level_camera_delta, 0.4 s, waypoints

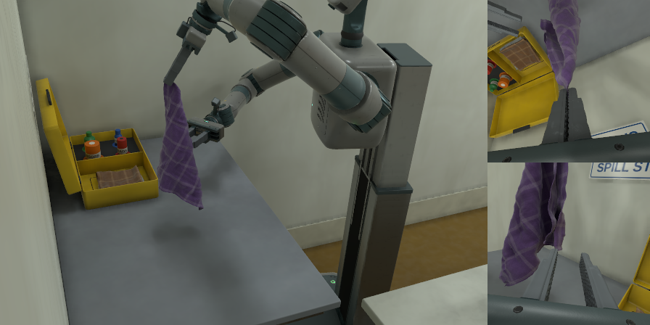R -173 821 1531, -50 4 -86, -86 0 51, 36. L -184 540 1394, -50 87 -2, 5 0 -100, 2. Base. Camera 1045, 2 49 87, 100 -4 0

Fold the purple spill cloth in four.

R505504490500518501500 L492500503500475500501 B500501500
